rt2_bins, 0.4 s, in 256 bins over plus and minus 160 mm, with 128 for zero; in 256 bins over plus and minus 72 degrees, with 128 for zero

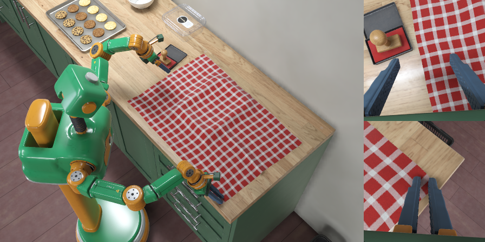R 578 -147 926, 57 -9 -82, -16 -99 -1, 12. L 299 429 1028, 38 30 -88, 61 -79 -1, 80. Camera 520 -808 2439, -6 55 -83, 100 8 -2

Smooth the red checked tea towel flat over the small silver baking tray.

0 128 128 128 128 128 128 216 63 120 134 125 131 124 0
